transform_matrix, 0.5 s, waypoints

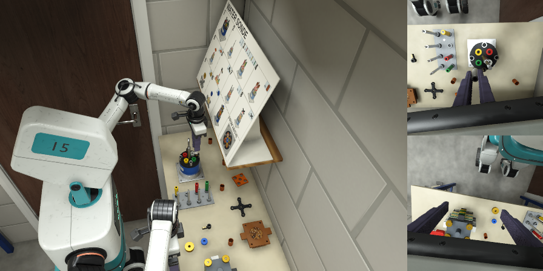R 295 -195 262, 0 0 -100, 0 100 0, 128. L 492 280 206, -1 0 -100, -8 100 0, 14. Base. Camera 280 -642 1254, 18 67 -72, 97 -25 1
right matrix: -1.000 0.000 0.000 0.295 0.000 1.000 0.001 -0.195 0.000 0.001 -1.000 0.262; gripper: 0.128
left matrix: -0.997 -0.083 -0.008 0.492 -0.083 0.997 -0.001 0.280 0.008 0.000 -1.000 0.206; gripper: 0.014
base: 0.000 0.000 0.000

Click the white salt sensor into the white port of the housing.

left matrix: -0.925 -0.380 0.001 0.484 -0.380 0.925 -0.002 0.326 0.000 -0.002 -1.000 0.199; gripper: 0.000
